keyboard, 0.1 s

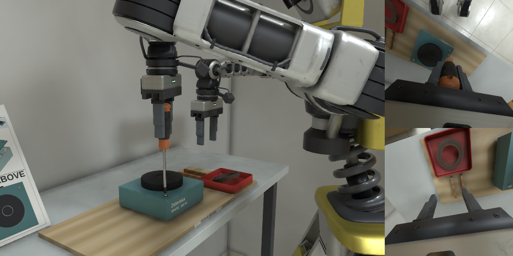R 45 235 1019, 0 100 1, -56 0 -83, 60. L -62 150 729, 0 100 0, -30 0 -95, 33. Base. Camera 368, 0 19 98, 100 0 0

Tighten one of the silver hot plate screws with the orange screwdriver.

L> s1 q12 x10
